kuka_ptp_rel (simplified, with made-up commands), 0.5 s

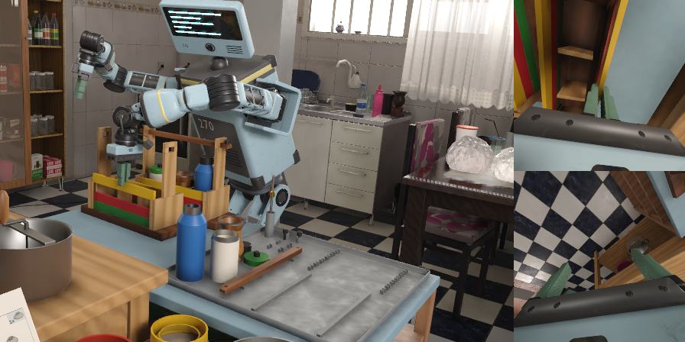R joints 115 60 -59 105 -94 114 -119, 491 -368 1136, 23 -8 -97, 33 94 0, 110. L joints 129 24 -118 83 103 -69 -23, 578 150 923, 6 2 -100, 97 22 7, 7. Torso joints 428. Base. Camera 1411 1678 1397, -66 -72 -23, -75 66 7

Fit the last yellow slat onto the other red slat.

L: PTP_REL {A1 -1.36, A2 -0.75, A3 0.74, A4 -3.39, A5 2.04, A6 -1.62, A7 -2.98}
L: GRIP(0.1)
